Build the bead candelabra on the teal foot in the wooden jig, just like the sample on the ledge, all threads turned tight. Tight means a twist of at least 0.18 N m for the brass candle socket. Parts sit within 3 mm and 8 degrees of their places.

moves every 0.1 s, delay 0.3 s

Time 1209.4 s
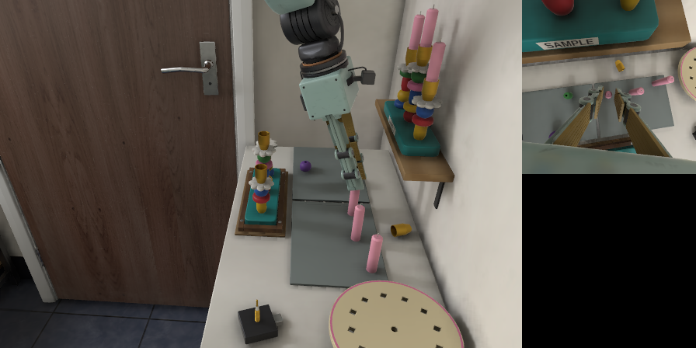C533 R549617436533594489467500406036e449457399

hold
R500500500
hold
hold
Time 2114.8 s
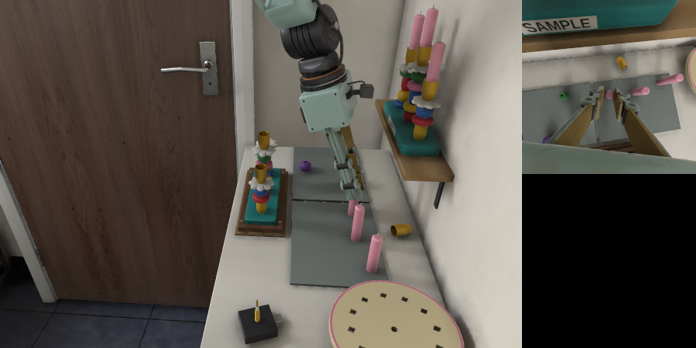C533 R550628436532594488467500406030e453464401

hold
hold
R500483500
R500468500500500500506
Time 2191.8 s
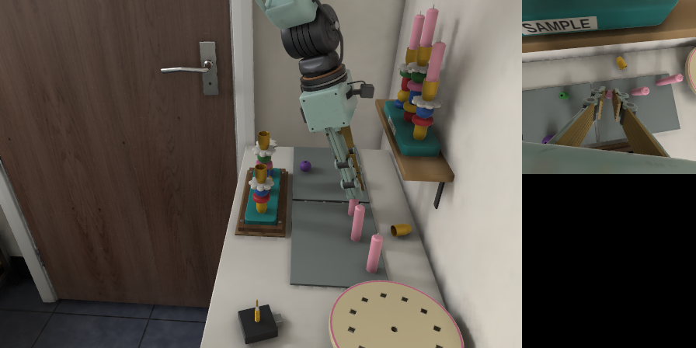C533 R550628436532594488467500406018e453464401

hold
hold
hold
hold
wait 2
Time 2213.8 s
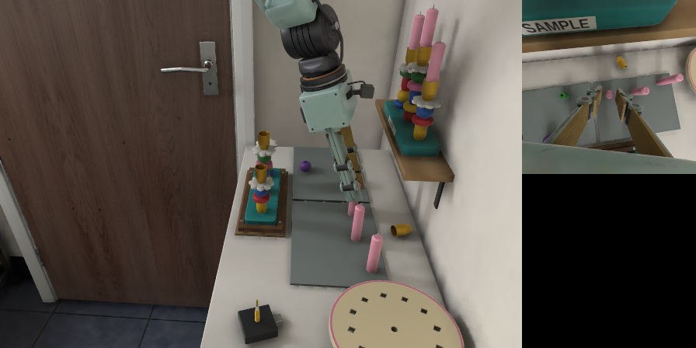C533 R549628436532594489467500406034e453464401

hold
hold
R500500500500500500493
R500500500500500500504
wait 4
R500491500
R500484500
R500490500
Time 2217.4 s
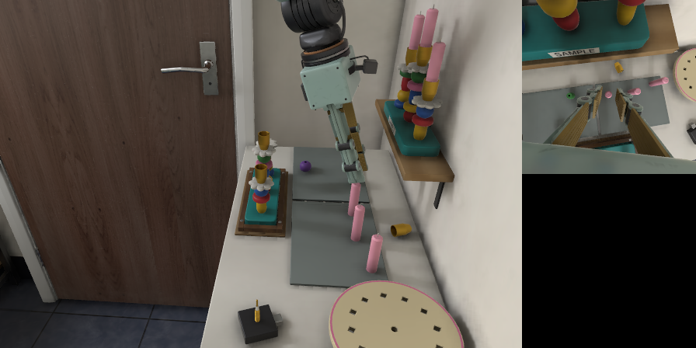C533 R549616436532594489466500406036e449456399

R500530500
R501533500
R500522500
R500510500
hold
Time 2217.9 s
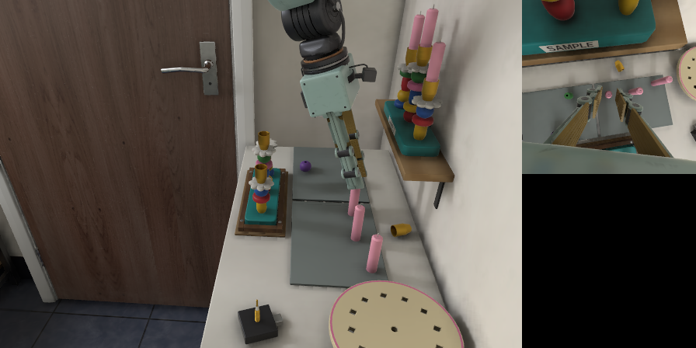C533 R550625436532594488466500406036e452462401

hold
R500500500500499500478
hold
R500500500
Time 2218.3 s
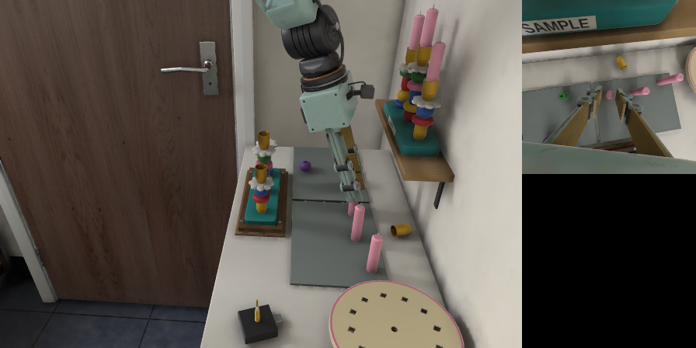C533 R550628436532594488466500406036e453464401

hold
hold
hold
R500500500500500500493
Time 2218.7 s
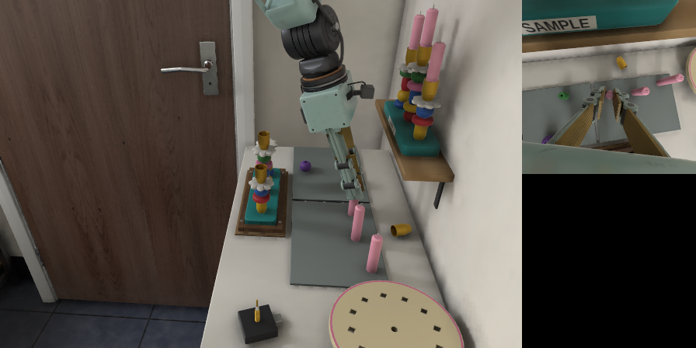C533 R550628436532594489467500406019e453464401

R500500500500500500504
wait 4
R499491500
R500484500
R499490500
R500504500
R501511500
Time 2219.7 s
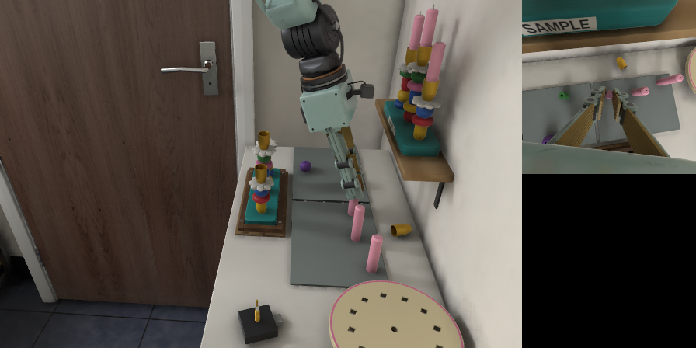C533 R550626436533594489467500406018e452462401

R501510500
R500507500
hold
hold
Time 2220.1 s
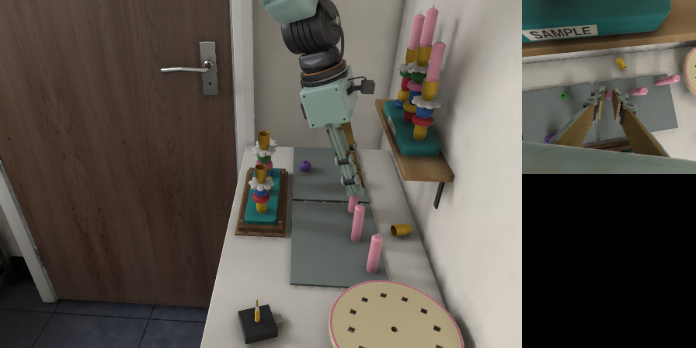C533 R550627436532594489467500406018e453464401

hold
R500500500500500500511
R500500500
hold
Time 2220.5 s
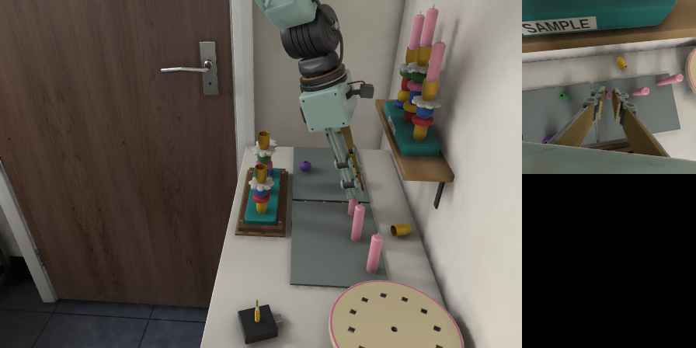C533 R550628436532594489467500406018e453464401

hold
hold
hold
hold
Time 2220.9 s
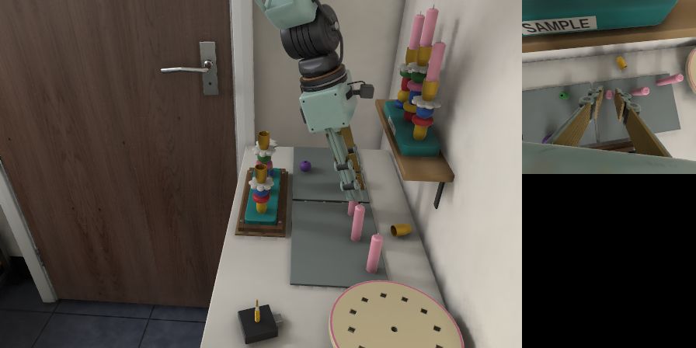C533 R550628436533594489467500406030e453464401

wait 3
R500483500
R500467500500500500506
R499466500
R500480501
R500494500
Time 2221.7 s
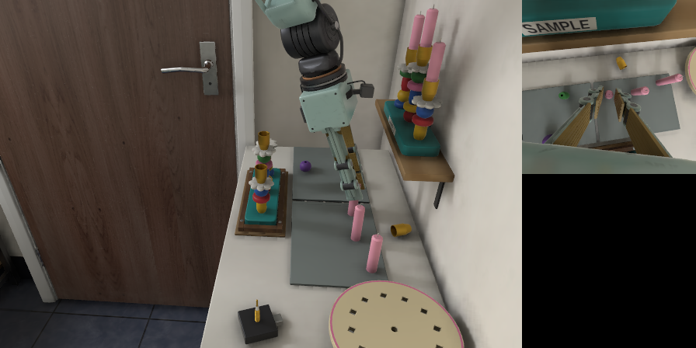C533 R550624436533594489467500406030e450459400

hold
R500500500
hold
hold
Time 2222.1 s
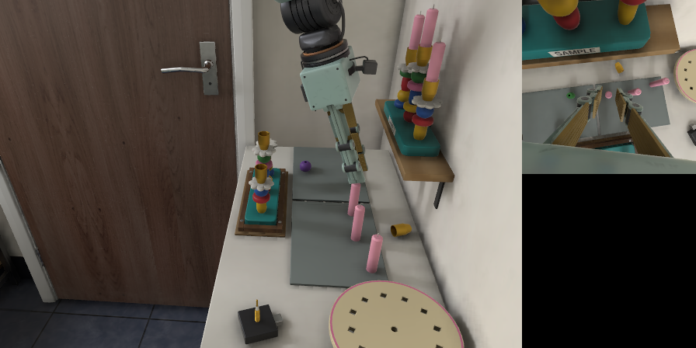C533 R549616436533594489467500406036e449456399

hold
R500516500
R501530500
R501533500
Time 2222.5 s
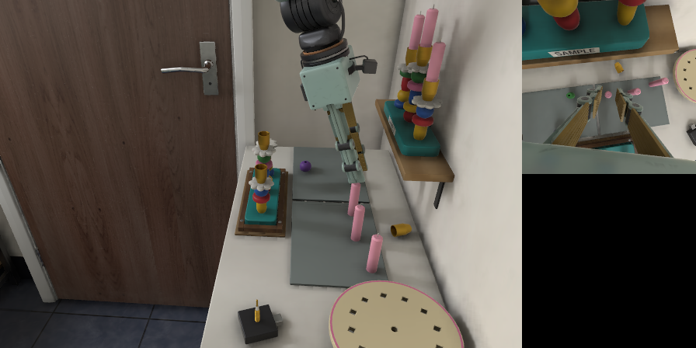C533 R549616436533594489467500406036e449456399

R500522500
R500509500
R500504500
R499500500
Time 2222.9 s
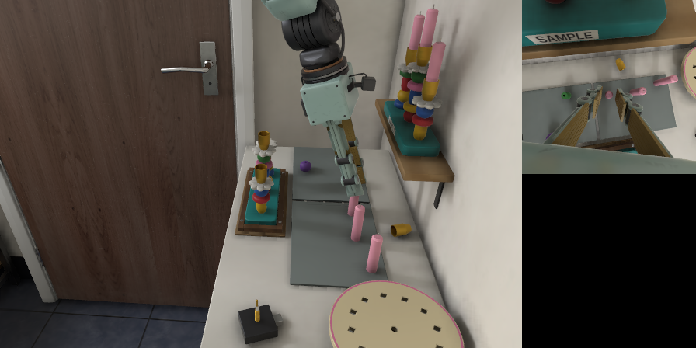C533 R550626436532594488467500406036e452463401

R499500500500500500478
hold
hold
hold
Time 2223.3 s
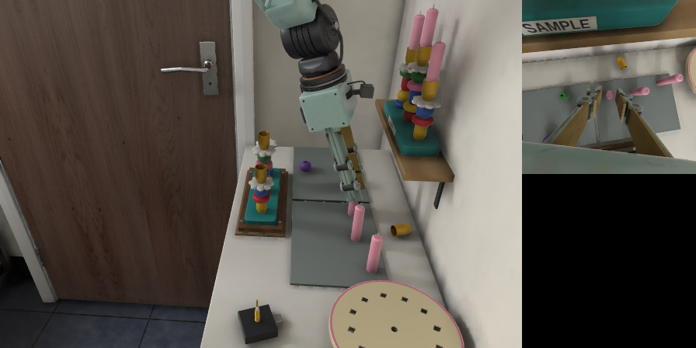C533 R549628436533594489467500406036e453464401

hold
hold
hold
R500500500500500500493
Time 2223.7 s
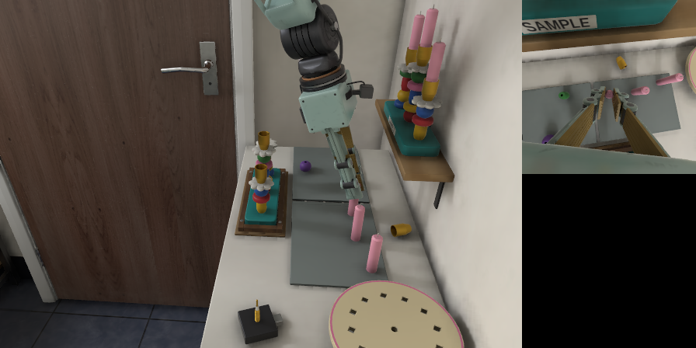C533 R549628436532594489467500406018e453464401

R500500500500500500504
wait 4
R500491500
R500484500
R500490500
R501504500
R501512500
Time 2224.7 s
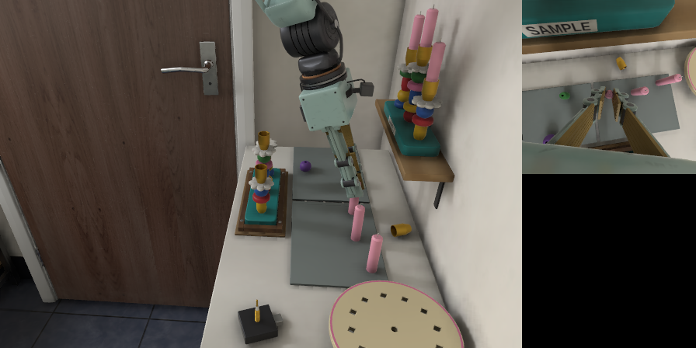C533 R549624436533594489467500406018e452462401

R500510500
R500506500
hold
hold
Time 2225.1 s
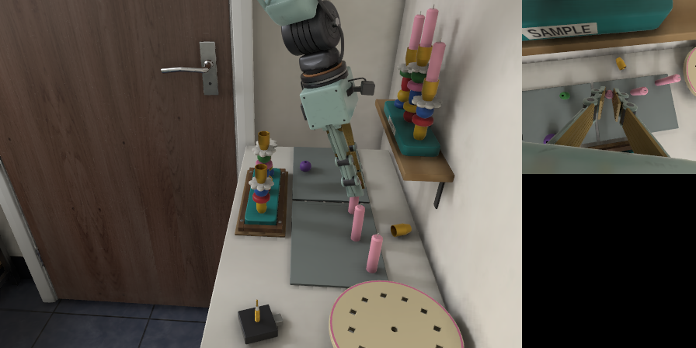C533 R550627436532594488467500406018e453464401

hold
R500501500500500501511
hold
R500500500
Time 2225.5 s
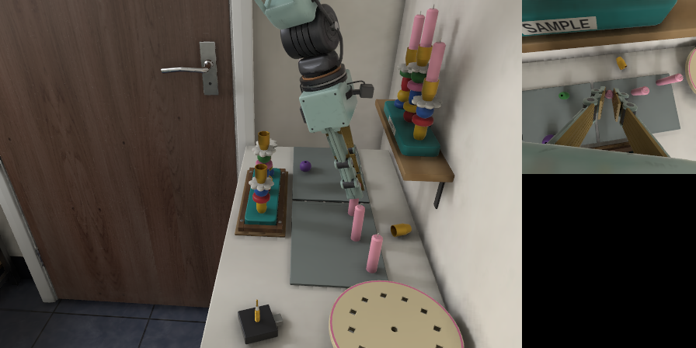C533 R550628436533594489467500406018e453464401

hold
hold
hold
hold
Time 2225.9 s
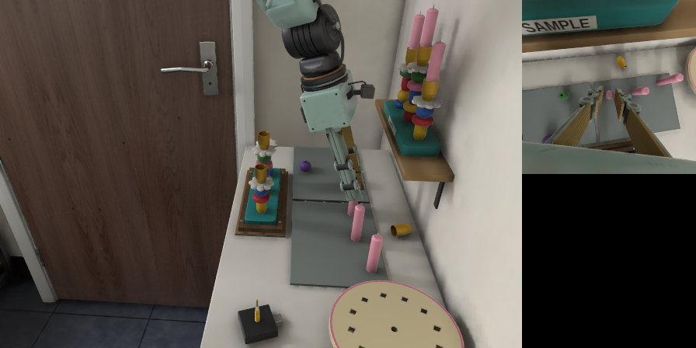C533 R549628436532594489467500406030e453464401

hold
R500483500
R500467500500500499506
R499466500
